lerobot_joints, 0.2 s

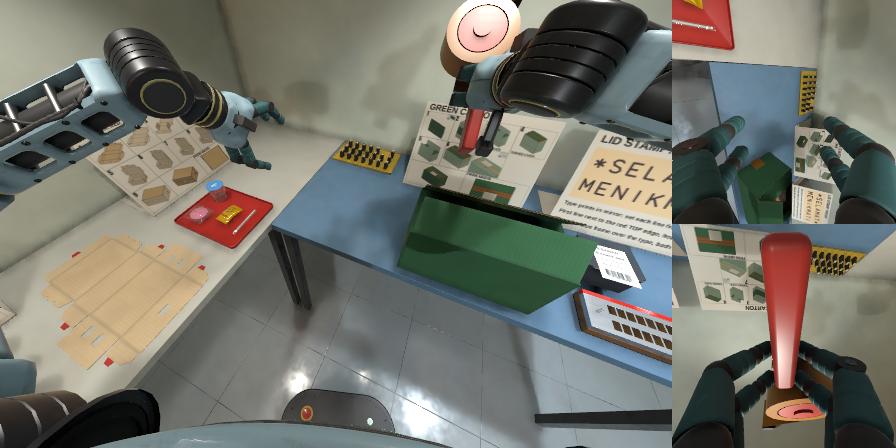R joints 120 51 -94 117 50 -82 -13, 577 -206 441, 91 -16 -38, 18 98 0, 15, tips 19 -15 129, 19 16 130, -19 16 131, -19 -16 130. L joints 102 63 -80 115 78 -69 -145, 553 195 344, 67 -23 -71, 66 -25 71, 81, tips 19 48 131, 19 -48 131, -19 -49 131, -19 49 131. Torso joints 684. Base. Head 6 49. Camera 127 3 582, 66 7 -75, 10 -100 0
{"right_j1.pos": 119.8, "right_j2.pos": 51.1, "right_j3.pos": -93.6, "right_j4.pos": 117.3, "right_j5.pos": 50.1, "right_j6.pos": -82.3, "right_j7.pos": -12.8, "right_grip.pos": 14, "right_thumb_x.pos": 18.5, "right_thumb_y.pos": -15.4, "right_thumb_z.pos": 129.4, "right_index_x.pos": 18.6, "right_index_y.pos": 16.2, "right_index_z.pos": 130.0, "right_middle_x.pos": -18.6, "right_middle_y.pos": 16.2, "right_middle_z.pos": 130.6, "right_ring_x.pos": -18.6, "right_ring_y.pos": -15.5, "right_ring_z.pos": 130.2, "left_j1.pos": 102.2, "left_j2.pos": 63.4, "left_j3.pos": -80.4, "left_j4.pos": 115.0, "left_j5.pos": 78.3, "left_j6.pos": -68.7, "left_j7.pos": -144.6, "left_grip.pos": 72, "left_thumb_x.pos": 18.6, "left_thumb_y.pos": 48.4, "left_thumb_z.pos": 130.8, "left_index_x.pos": 18.6, "left_index_y.pos": -48.3, "left_index_z.pos": 130.6, "left_middle_x.pos": -18.6, "left_middle_y.pos": -48.6, "left_middle_z.pos": 131.1, "left_ring_x.pos": -18.6, "left_ring_y.pos": 49.1, "left_ring_z.pos": 131.4, "t1.pos": 684.0, "forward.pos": 0.0, "left.pos": 0.0, "turn_left.pos": 0.0, "pan.pos": 5.6, "tilt.pos": 48.7}

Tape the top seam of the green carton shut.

{"right_j1.pos": 119.6, "right_j2.pos": 50.5, "right_j3.pos": -93.7, "right_j4.pos": 117.0, "right_j5.pos": 49.5, "right_j6.pos": -82.2, "right_j7.pos": -12.4, "right_grip.pos": 1, "right_thumb_x.pos": 18.5, "right_thumb_y.pos": 1.7, "right_thumb_z.pos": 122.2, "right_index_x.pos": 18.6, "right_index_y.pos": -13.3, "right_index_z.pos": 114.1, "right_middle_x.pos": -18.6, "right_middle_y.pos": -14.7, "right_middle_z.pos": 112.6, "right_ring_x.pos": -18.6, "right_ring_y.pos": 14.6, "right_ring_z.pos": 113.3, "left_j1.pos": 101.9, "left_j2.pos": 63.6, "left_j3.pos": -80.4, "left_j4.pos": 114.5, "left_j5.pos": 78.4, "left_j6.pos": -68.3, "left_j7.pos": -145.1, "left_grip.pos": 72, "left_thumb_x.pos": 18.6, "left_thumb_y.pos": 48.4, "left_thumb_z.pos": 130.8, "left_index_x.pos": 18.6, "left_index_y.pos": -48.4, "left_index_z.pos": 130.5, "left_middle_x.pos": -18.6, "left_middle_y.pos": -48.8, "left_middle_z.pos": 131.5, "left_ring_x.pos": -18.6, "left_ring_y.pos": 49.0, "left_ring_z.pos": 131.5, "t1.pos": 684.1, "forward.pos": -6.0, "left.pos": -4.6, "turn_left.pos": -0.2, "pan.pos": 5.8, "tilt.pos": 48.8}
